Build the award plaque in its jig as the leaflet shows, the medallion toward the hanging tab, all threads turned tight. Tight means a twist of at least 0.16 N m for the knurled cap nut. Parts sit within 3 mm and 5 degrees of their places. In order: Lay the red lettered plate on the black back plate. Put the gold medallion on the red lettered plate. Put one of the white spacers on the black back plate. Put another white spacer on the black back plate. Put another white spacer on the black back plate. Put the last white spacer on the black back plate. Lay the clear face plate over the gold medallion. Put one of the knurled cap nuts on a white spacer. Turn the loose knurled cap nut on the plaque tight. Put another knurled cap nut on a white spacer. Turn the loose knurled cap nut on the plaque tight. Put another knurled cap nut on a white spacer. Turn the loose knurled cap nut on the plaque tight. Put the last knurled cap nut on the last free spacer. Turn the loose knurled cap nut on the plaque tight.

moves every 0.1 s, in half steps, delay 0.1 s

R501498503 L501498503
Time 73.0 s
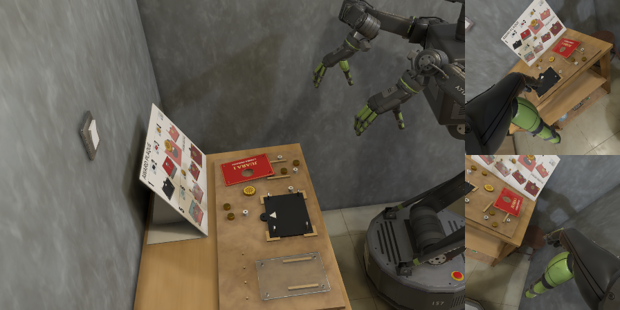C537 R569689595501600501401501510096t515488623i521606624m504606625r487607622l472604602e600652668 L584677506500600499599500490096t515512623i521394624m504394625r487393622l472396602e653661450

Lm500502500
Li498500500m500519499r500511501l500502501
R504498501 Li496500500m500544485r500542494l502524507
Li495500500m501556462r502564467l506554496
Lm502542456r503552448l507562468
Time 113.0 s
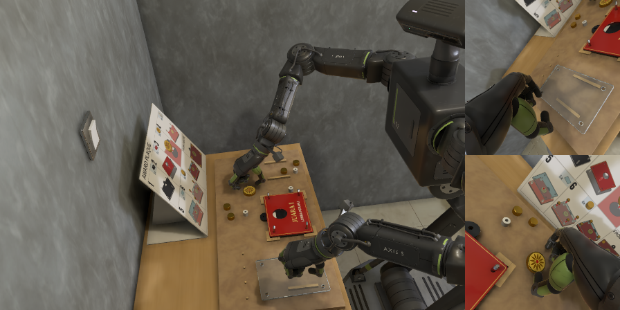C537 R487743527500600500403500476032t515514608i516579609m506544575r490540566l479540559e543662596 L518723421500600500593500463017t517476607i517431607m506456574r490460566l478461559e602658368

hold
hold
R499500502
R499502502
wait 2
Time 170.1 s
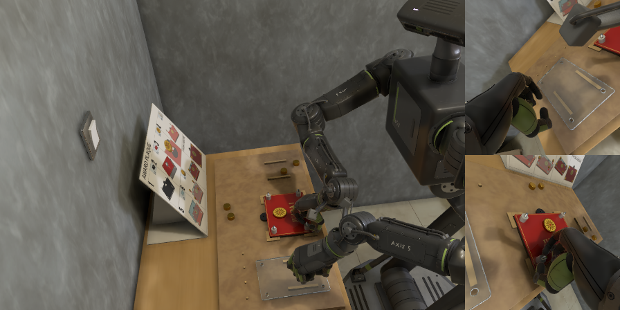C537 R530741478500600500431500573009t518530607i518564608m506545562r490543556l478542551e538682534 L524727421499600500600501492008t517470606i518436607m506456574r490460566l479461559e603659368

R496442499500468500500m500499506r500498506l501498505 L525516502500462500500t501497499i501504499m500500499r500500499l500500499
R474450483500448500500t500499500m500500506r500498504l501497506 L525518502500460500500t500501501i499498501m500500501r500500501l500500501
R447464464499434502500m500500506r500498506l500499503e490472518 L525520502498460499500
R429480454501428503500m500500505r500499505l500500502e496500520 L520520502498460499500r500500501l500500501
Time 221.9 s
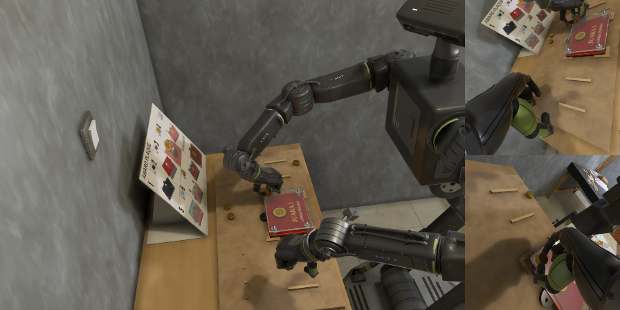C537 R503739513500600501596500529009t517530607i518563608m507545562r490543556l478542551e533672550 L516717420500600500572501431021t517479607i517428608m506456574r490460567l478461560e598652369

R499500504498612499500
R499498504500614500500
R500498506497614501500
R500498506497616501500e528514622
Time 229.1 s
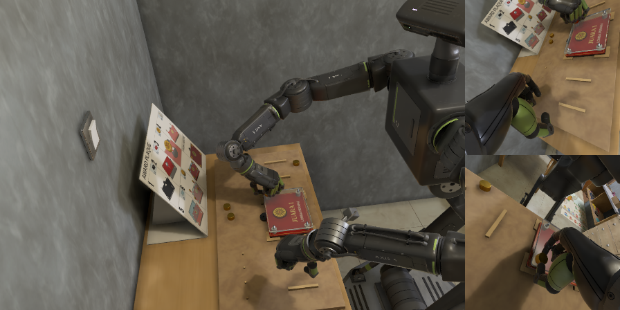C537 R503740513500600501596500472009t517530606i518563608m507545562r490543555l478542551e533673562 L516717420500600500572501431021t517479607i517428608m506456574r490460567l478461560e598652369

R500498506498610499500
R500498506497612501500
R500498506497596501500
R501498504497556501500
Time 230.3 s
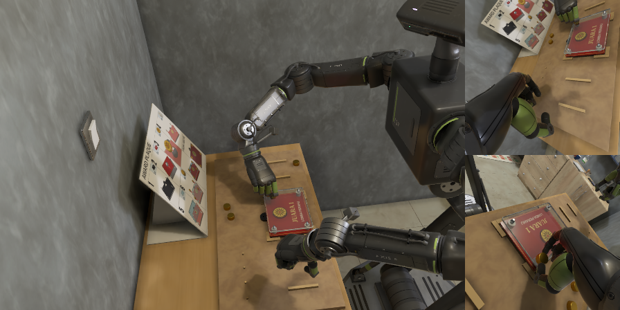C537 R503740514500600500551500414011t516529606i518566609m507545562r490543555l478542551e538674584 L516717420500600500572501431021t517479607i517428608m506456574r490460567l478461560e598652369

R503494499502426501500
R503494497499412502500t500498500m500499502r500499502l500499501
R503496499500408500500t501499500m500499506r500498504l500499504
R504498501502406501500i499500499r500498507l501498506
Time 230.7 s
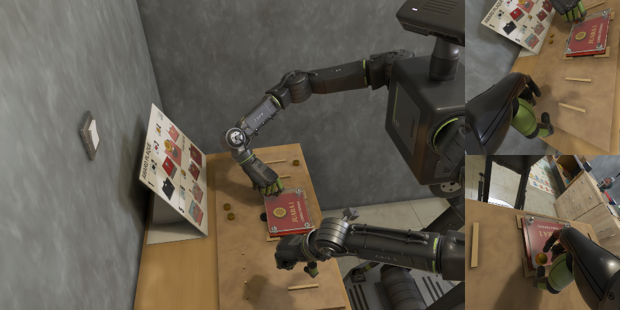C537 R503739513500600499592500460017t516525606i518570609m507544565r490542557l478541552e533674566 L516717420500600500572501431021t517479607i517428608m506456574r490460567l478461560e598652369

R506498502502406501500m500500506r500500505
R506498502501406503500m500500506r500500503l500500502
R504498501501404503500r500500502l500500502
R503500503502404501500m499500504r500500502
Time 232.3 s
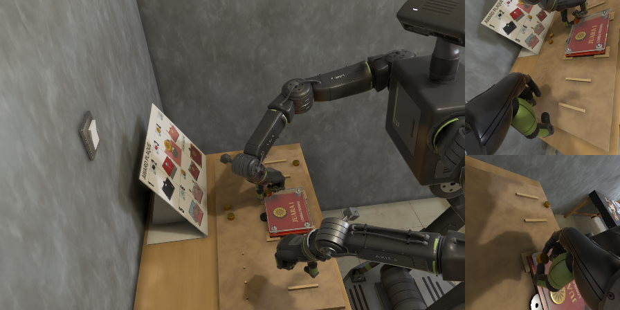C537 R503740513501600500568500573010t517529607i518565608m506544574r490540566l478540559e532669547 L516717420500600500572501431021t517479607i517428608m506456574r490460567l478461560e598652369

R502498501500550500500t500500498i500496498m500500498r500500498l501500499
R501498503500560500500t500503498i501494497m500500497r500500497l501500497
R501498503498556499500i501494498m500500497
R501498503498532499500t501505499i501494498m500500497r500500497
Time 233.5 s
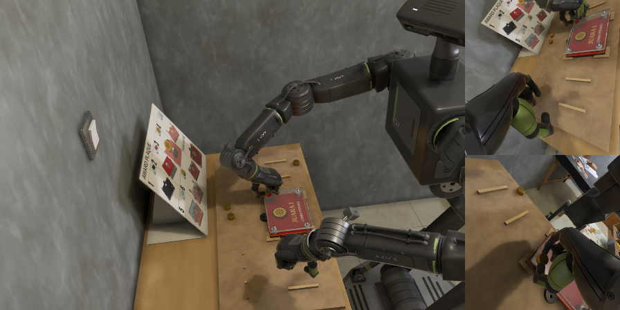C537 R503740513500600500595500531008t518530606i518563608m507544564r491541558l479540553e533672549 L516717420500600500572501431021t517479607i517428608m506456574r490460567l478461560e598652369

R501500503498534499500i504480489
R501498503498534499500l500501499
R501500503500534500500r500501499
R502500501500532500500
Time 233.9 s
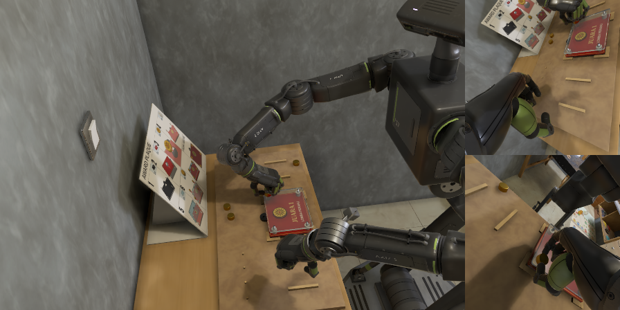C537 R503739513500600500600500506009t517530606i518563608m507545563r490541557l478541551e533673553 L516717420500600500572501431021t517479607i517428608m506456574r490460567l478461560e598652369

R502500501499524502500
R502500501499516502500
R502500501500512500500
R502500501500512500500
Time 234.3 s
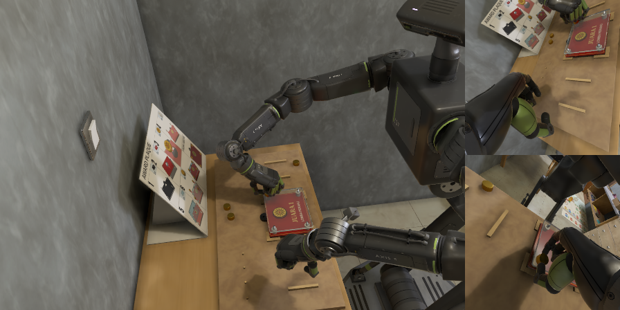C537 R503740513500600500600500492009t517530606i518563608m507545563r490542556l478542551e533673556 L516717420500600500572501431021t517479607i517428608m506456574r490460567l478461560e598652369

R502500501499512502500
R502500501499512502500
R501500503500512500500
R502500501500512500500
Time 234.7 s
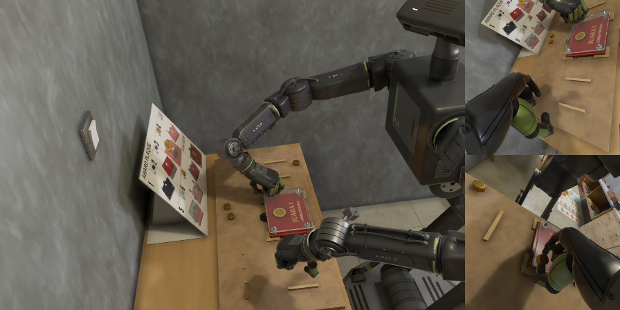C537 R503740513500600500599500483009t516530606i518563608m507545563r490542556l478542551e533674559 L516717420500600500572501431021t517479607i517428608m506456574r490460567l478461560e598652369

R502500501500512500500
R502500501498512499500
R501500503499512502500
R501500503499514502500
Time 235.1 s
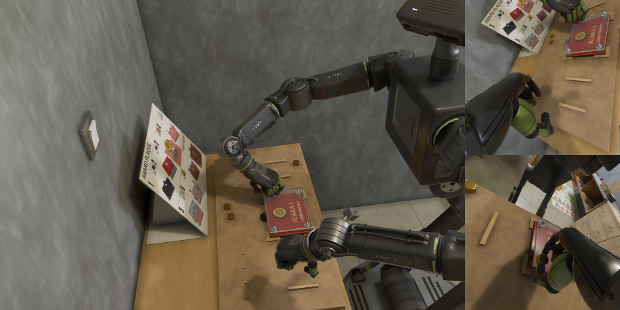C537 R503740513500600500597500475009t517530606i518563608m507545563r490542556l478542551e533674561 L516717420500600500572501431021t517479607i517428608m506456574r490460567l478461560e598652369

R501500503500522500500
R501500503500532500500
R501500503500534500500
R501500503500534500500
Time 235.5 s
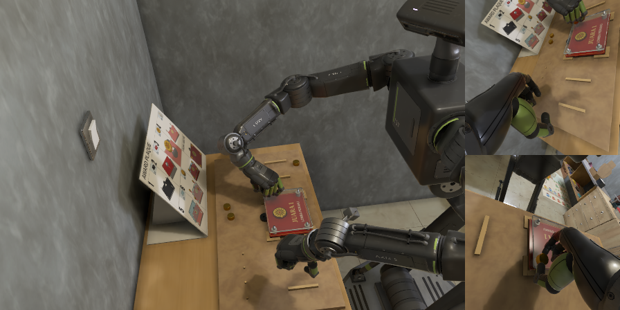C537 R503740513500600500590500456009t517530606i518563608m507545563r490542556l478542551e534675567 L516717420500600500572501431021t517479607i517428608m506456574r490460567l478461560e598652369

R501500503499536502500
R501500503499532502500
R501498503500518500500
hold
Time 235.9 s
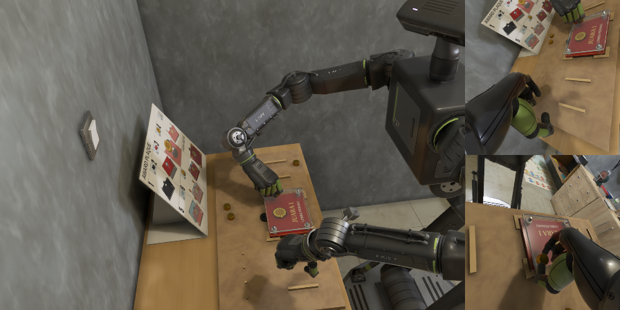C537 R503740513500600500578500438008t516530607i518563608m507545563r490542556l478542551e535675573 L516717420500600500572501431021t517479607i517428608m506456574r490460567l478461560e598652369

hold
R502500501499506502500t504520489r500501499
R502500501499520502500
R501500503500532500500
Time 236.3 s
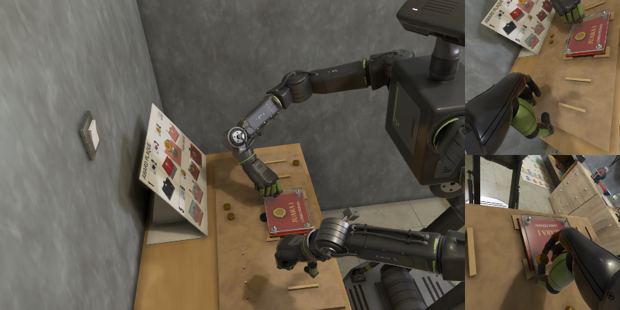C537 R503740513500600500574500433009t516530607i518563608m507545563r490543556l478542551e536675575 L516717420500600500572501431021t517479607i517428608m506456574r490460567l478461560e598652369

R501500503500536500500
R501500503500534500500
hold
R501500503499506502500
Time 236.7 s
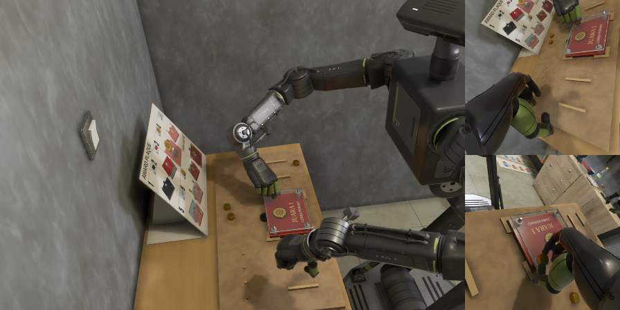C537 R503740513500600500559500419008t515530607i518563608m507545563r490543556l478542551e537675581 L516717420500600500572501431021t517479607i517428608m506456574r490460567l478461560e598652369

hold
R499500502500502500500
hold
hold
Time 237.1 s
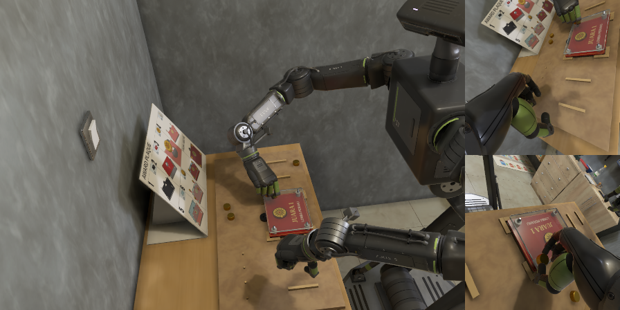C537 R503740513500600500558500418008t515530606i518563608m507545563r490543556l478542551e538675581 L516717420500600500572501431021t517479607i517428608m506456574r490460567l478461560e598652369

R501498503500500500500
hold
Rt506520489
hold
Rt505515493i503484492
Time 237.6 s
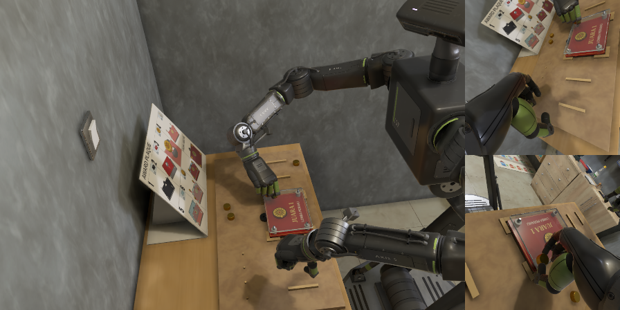C537 R503740513501600500558500419008t516530607i518563608m507545563r490543556l478542551e538675581 L516717420500600500572501431021t517479607i517428608m506456574r490460567l478461560e598652369

Rt501505498i501494498
Rt500499500i500501500
Rt499497500i499503500
Rt499494500i499505500
Rt500494500i499506499m500499505r500498504l501498502
Rt502497500m500498507r500499503l501497503
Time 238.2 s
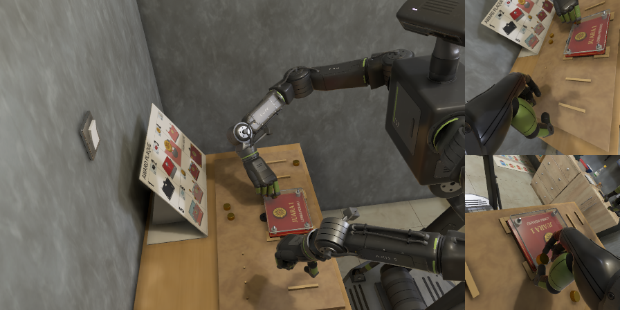C537 R503740513500600500558500419015t515526607i517567609m507545563r490543556l478542551e538675581 L516717420500600500572501431021t517479607i517428608m506456574r490460567l478461560e598652369

Ri500502499m500498508r500498507l500498505
Rm500500506r500499504
Ri500499500l500500502
Rm500501502r500500502l501500502
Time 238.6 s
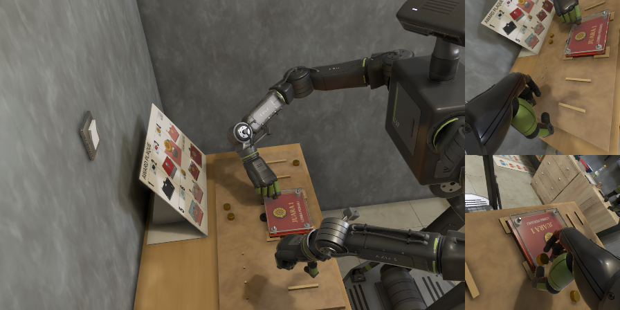C537 R503740513500600500558500418017t517524607i517570608m507543572r490540562l478539556e538675581 L516717420500600500572501431021t517479607i517428608m506456574r490460567l478461560e598652369

Rr500500502
Rm500500501
Rr500500502l500500502
Rr500500502
R502496501500498500500t500497500i500503500
R503488503499484502500
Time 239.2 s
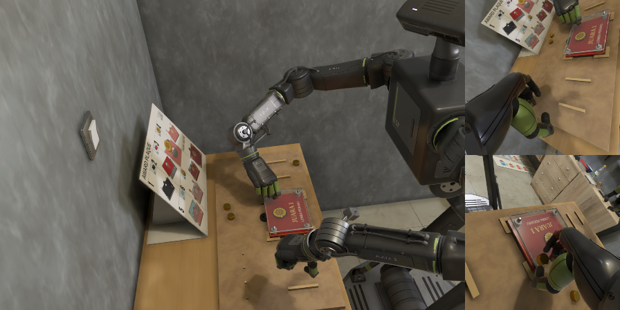C537 R503740513500600500558500419018t517524607i517570608m507543574r490540566l479539559e537675581 L516717420500600500572501431021t517479607i517428608m506456574r490460567l478461560e598652369

R504478506499468502500t500498500
R504474506500448500500
R506474506500432500500
R512480514502424501500
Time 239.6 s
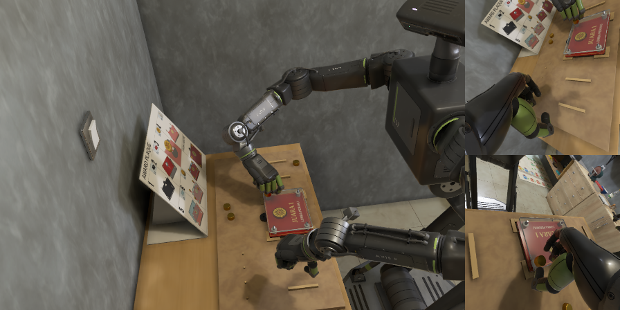C537 R503735514500600499584500445021t517522607i517572608m507543574r490540566l479539559e535673573 L516717420500600500572501431021t517479607i517428608m506456574r490460567l478461560e598652369

R517488525502424501500
R521492532502424501500
R524496537502424501500
R526496538500424500500e493474489
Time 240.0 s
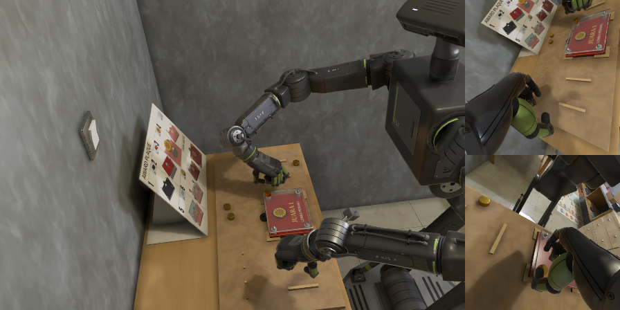C537 R507733520500600499600500500021t517522607i517572608m507543574r490540566l479539559e533670568 L516717420500600500572501431021t517479607i517428608m506456574r490460567l478461560e598652369

R524498535502424501500e496452494
R524498535502424501500e496442494
R526498538502424501500e499452504
R525498540502424501500e502468513
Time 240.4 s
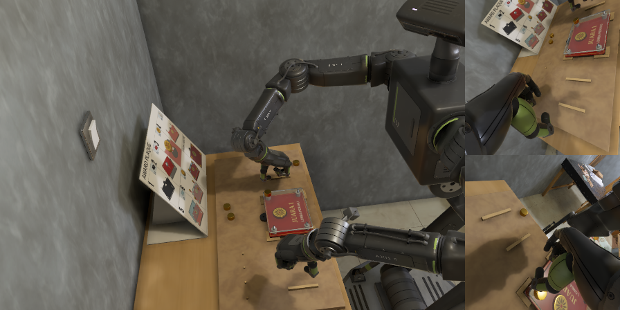C537 R512733528500600500584501555021t517522607i517572608m507543574r490540566l479539559e532659568 L516717420500600500572501431021t517479607i517428608m506456574r490460567l478461560e598652369

R525498540500426500500e504474520
R525498540500426500500e506480527
R524498537502426501500e507480525
R524500537502426501500
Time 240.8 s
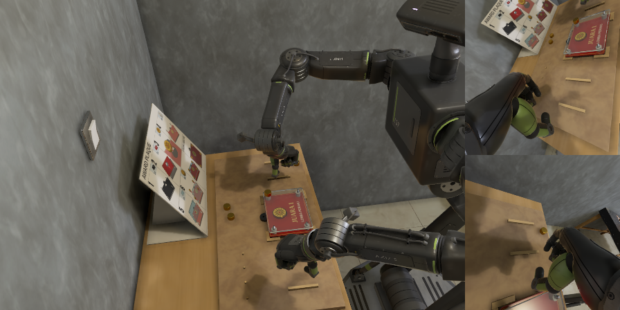C537 R517733536500600499540501591021t517522607i517572608m507544574r490540566l479539559e534654574 L516717420500600500572501431021t517479607i517428608m506456574r490460567l478461560e598652369

R524500537502426501500
R525498540502424501500
R523498539502426501500
R524498537500426500500
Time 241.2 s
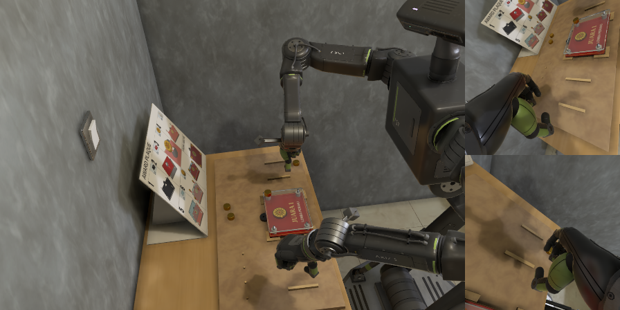C537 R522733544500600500484500599021t517522607i517572608m507543574r490540566l479539559e537649584 L516717420500600500572501431021t517479607i517428608m506456574r490460567l478461560e598652369

R524500537500426500500
R522504537502426501500
R521508532502426501500e541508574
R518514529500426500500e557542590
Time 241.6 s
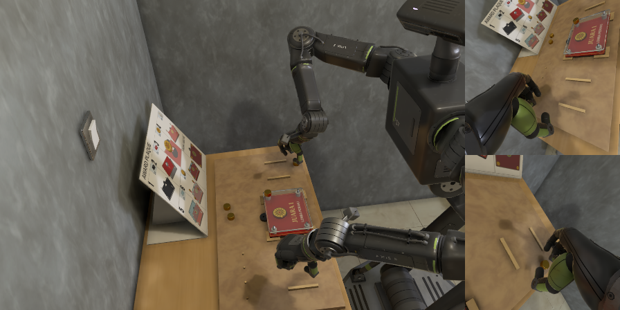C537 R527734551501600500433500574021t517522607i517572608m507543574r490540566l479539559e545647598 L516717420500600501572501431021t517479607i517428608m506456574r490460567l478461560e598652369

R516520528500426500500e575556604
R515520526499424502500e595560602
R513518523501424503500e610554597 Le500502500
R508516520501426503500e611540578
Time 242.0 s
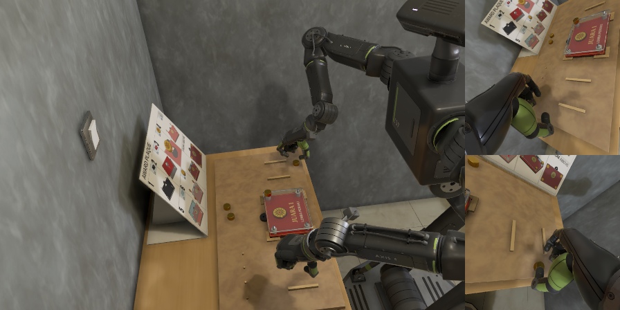C537 R530739556501600501403501526021t517522607i517572608m507543574r490540566l479539559e564659620 L516717421500600500572501431021t517479607i517428608m506456574r490460567l478461560e598653369

R506516515499428502500e606526562
R504518514499440502500e582514539
R505516512499458502500e555506524
R502508507499478502500e528502511
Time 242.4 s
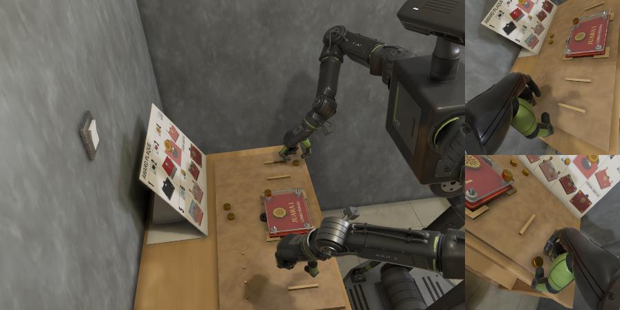C537 R531742559500600501402500482021t517522607i517572608m507543574r490540566l479539559e581663629 L516717421500600500572501431021t517479607i517428608m506456574r490460567l478461560e598652369

Re511506504
hold
hold
R500498500500500500500
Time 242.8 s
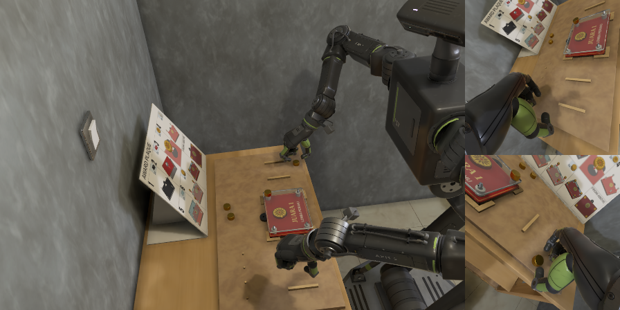C537 R532743559500600501402500479021t517522607i517572608m507543574r490540566l479539559e583664630 L516717421500600500572501431021t517479607i517428608m506456574r490460567l478461560e598652369

hold
R502500501
R501504503
R501508503
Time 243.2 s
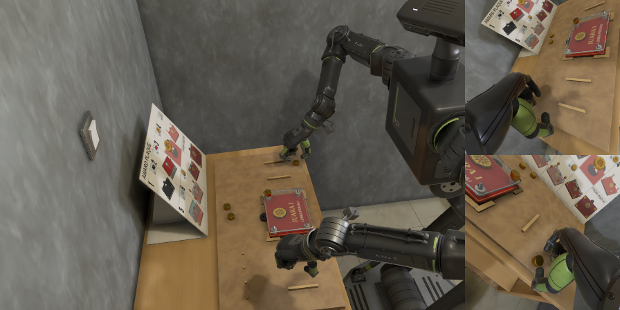C537 R531743559500600501402500478021t517522607i517572608m507543574r490540566l479539559e582664630 L516717421500600500572501431021t517479607i517428608m506456574r490460567l478461560e598652369

R500510500
R502510501
R502510501
R502510501
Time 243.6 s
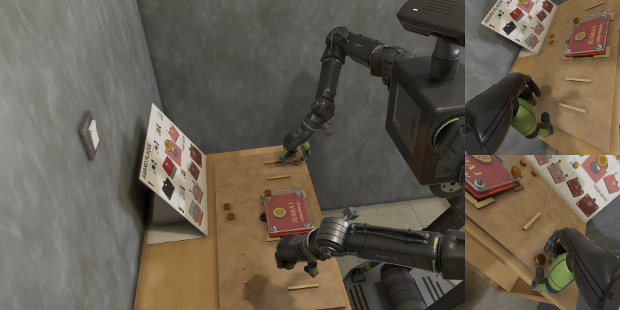C537 R531746559500600501402500478021t517522607i517572608m507543574r490540566l479539559e581665629 L516717421500600500572500431021t517479607i517428608m506456574r490460567l478461560e598652369

R502508501
R502506501
R502504501
R502504501
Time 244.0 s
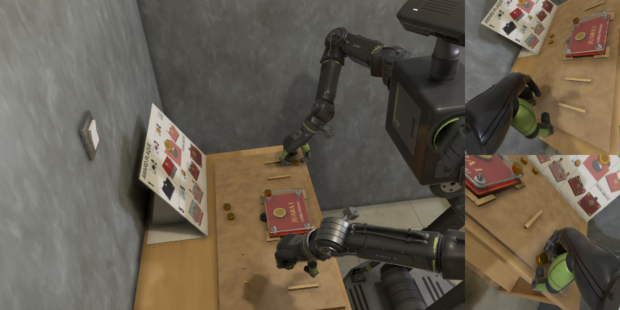C537 R531748559500600501402500478021t517522607i517572608m507543574r490540566l479539559e581665629 L516717421500600500572500431021t517479607i517428608m506456574r490460567l478461560e598652369

R502504501
R502498501
hold
hold
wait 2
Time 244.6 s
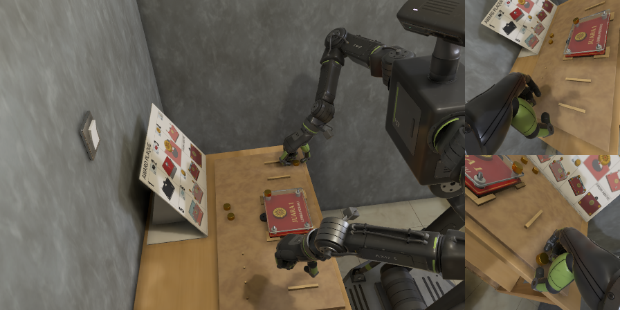C537 R531748559500600501402500478021t517522607i517572607m507543574r490540566l479539559e581665629 L516717421500600500572501431021t517479607i517428608m506456574r490460567l478461560e598652369

hold
R504496499498500499500t500506500i500494500
R504494499t500507500i500498500
Rt500503499i500497499m500500499r500500499l500500499
Rt501504498i501496498m500500497r500500497l501500497
R502498501t501506500i501495500m500500501r500500501l500500501
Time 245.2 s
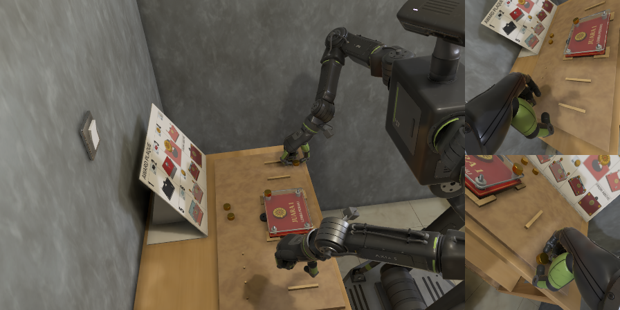C537 R531747559500600500402500478014t517527606i517569607m507544574r490540565l479539559e581665629 L516717421500600500572501431021t517479607i517428608m506456574r490460567l478461560e598652369

Rt500504501m500500501l500500501
Rt500498501i500499501r500500502l500500502
Rt500498499
Rt500501498i500497498m500500497r500500497l500501498
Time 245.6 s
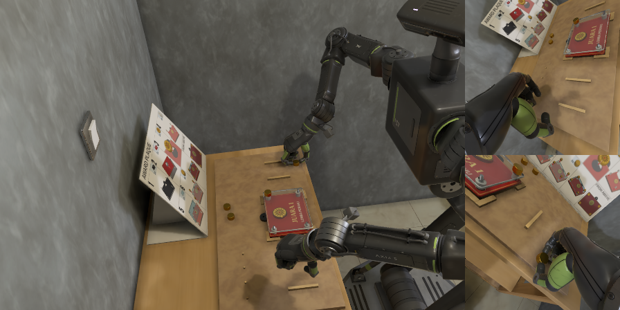C537 R532747559500600500402500478010t517529607i518565608m507543574r490540566l479539559e581665629 L516717421500600500572501431021t517479607i517428608m506456574r490460567l478461560e598652369

R502498501t500504498i500495498l501500497
R502492501m500500497r500500497l501500497
R502482501t501505499i501494499m500500497r500500497l501501498
R502462501500502500500t501506499m500500497l501500498
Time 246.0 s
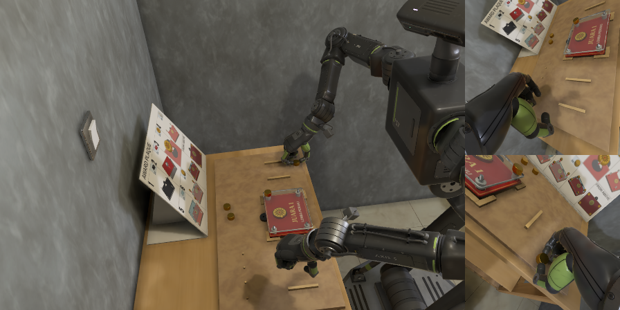C537 R531746559500600500402500478009t517530605i518563607m507544571r490540563l479539557e582665629 L516717421500600500572500431021t517479607i517428608m506456574r490460567l478461560e598652369

R504442495500506500500m500500497r500500497l500500498
R501434471499512502500t500507498i501494498m500500497r500500497l500500498
R498440442500516500500m500500497l500500498
R496464417498518499500m500500497r499501497l500501498
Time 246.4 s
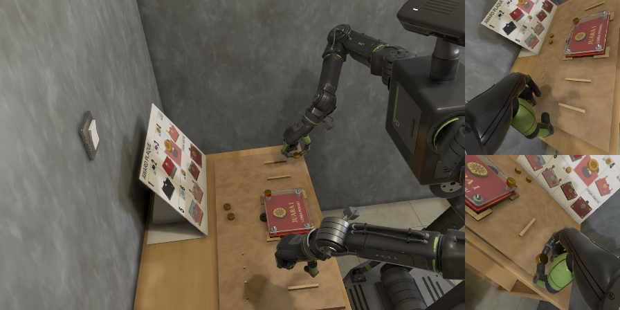C537 R531735555500600500401500485008t517530606i518563608m507544567r491540560l479540554e577662627 L516717421500600500572501431021t517479607i517428608m506456574r490460567l478461560e598652369

R494488401498518499500e368504415
R494498395500518500500m500501498l500501498e365512391
R493498397500518500500e385520383
R497498400500516500500t501506497m500501498r500501499l500501499e405522383
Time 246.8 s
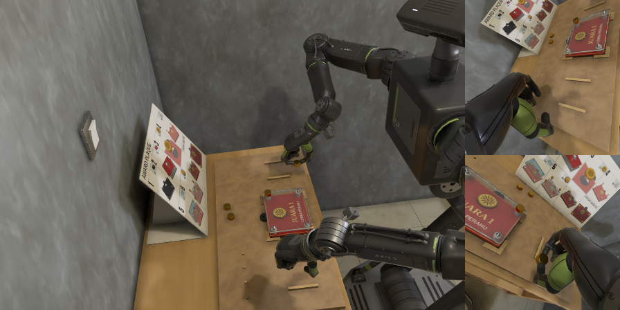C537 R530732534500600499400500499008t517530606i518563608m507544564r490541557l478541552e550665606 L516717420500600500572500431021t517479607i517428608m506456574r490460567l478461560e598652369

R500500410500516500500e426522390
R499510432500512500500
R499520458500508500500r500501499
R499514483
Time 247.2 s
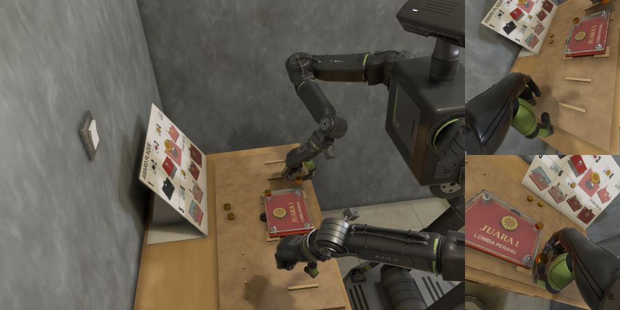C537 R529734516500600500400500509008t518530606i518563608m507545562r490542557l478542551e539670587 L516717420500600500572501431021t517479607i517428608m506456574r490460567l478461560e598652369

R501506498498502499500
R501500503
hold
hold
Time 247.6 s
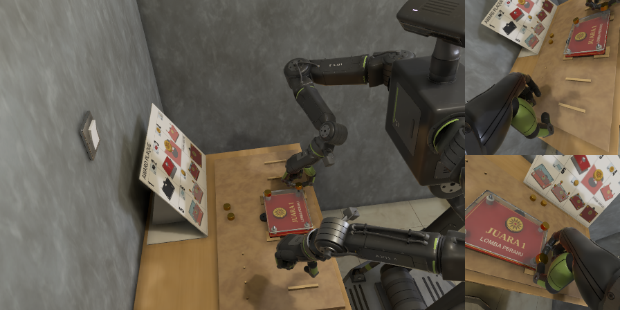C537 R529735515500600499401500511008t518530606i518563608m507545562r490542556l478542551e538671586 L516717421500600500572501431021t517479607i517428608m506456574r490460567l478461560e598652369

hold
hold
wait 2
R499500502
R497502503
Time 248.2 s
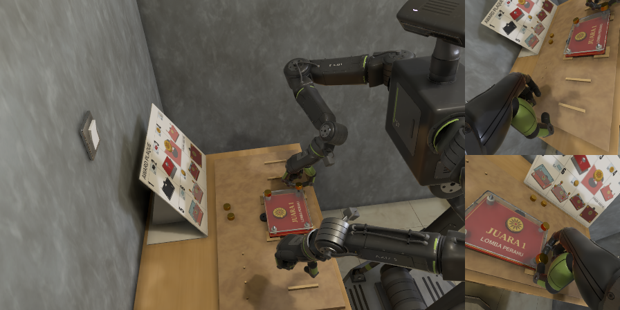C537 R528735515500600499401500511008t518530606i518563608m507545562r490542556l478542551e538671586 L516717420500600500572501431021t517479607i517428608m506456574r490460567l478461560e598652369

R497506503
R499506502
R501506503
R501504503
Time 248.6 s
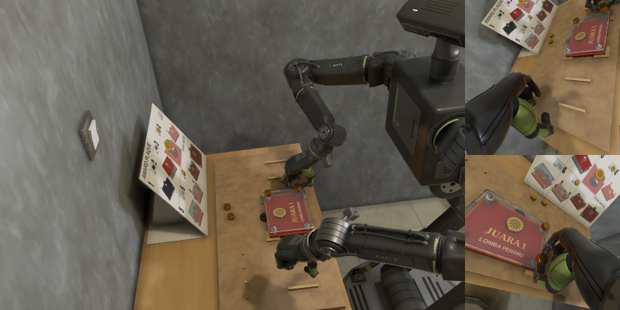C537 R528737515500600499401500511008t518530606i518563608m507545562r490542556l478542551e538671586 L516717420500600500572501431021t517479607i517428608m506456574r490460567l478461560e598652369

R501502503
R501502503
R501504503
hold
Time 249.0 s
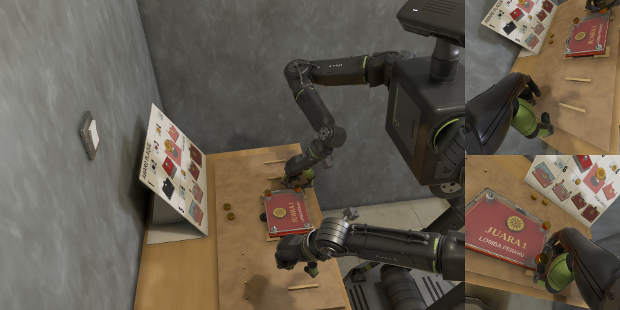C537 R528738515500600499401500511008t518530606i518563608m507545562r490542556l478542551e539672586 L516717420500600500572501431021t517479607i517428608m506456574r490460567l478461560e598652369

R502496501
hold
hold
hold
